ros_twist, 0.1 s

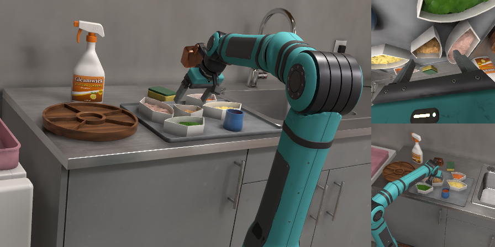R 617 22 81, 50 16 -85, -29 96 1, 96. Camera -862 567 511, 89 -33 -31, -30 -95 14

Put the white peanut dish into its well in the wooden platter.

twist: {linear: {x: 0.000, y: 0.000, z: 0.000}, angular: {x: 0.00, y: 0.00, z: 0.00}}
gripper: {position: 0.096}
